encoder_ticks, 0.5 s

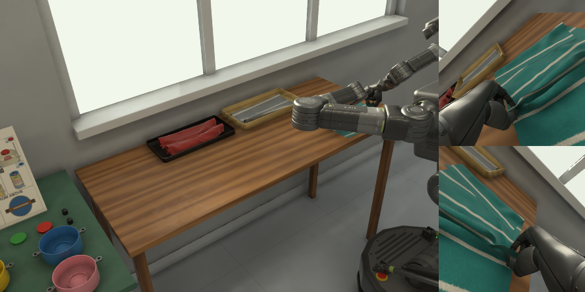R joints 110 42 -103 129 51 -80 93, 472 -119 13, 0 0 -100, 100 0 0, 0, tips 16 39 121, 17 55 122, 7 44 68, -10 40 60, -21 40 55. L joints 107 46 -100 131 50 -81 90, 467 132 13, 0 0 -100, -100 0 0, 0, tips 16 -40 122, 17 -56 123, 7 -44 68, -10 -40 61, -21 -40 55. Torso joints 148. Base. Camera -550 1330 937, 71 -44 -55, -56 -83 -6
3298,2531,872,3516,2632,1139,3104,0,16,39,121,17,55,122,7,44,68,-10,40,60,-21,40,55,3262,2569,910,3536,2618,1125,3075,0,16,-40,122,17,-56,123,7,-44,68,-10,-40,61,-21,-40,55,148,0,0,2048

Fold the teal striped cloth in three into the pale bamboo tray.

3295,2530,870,3514,2627,1141,3105,1,15,35,124,16,59,125,7,44,67,-11,41,59,-21,41,54,3258,2567,908,3534,2613,1127,3076,0,15,-36,123,16,-59,124,7,-44,67,-10,-42,59,-21,-40,54,148,0,0,2048
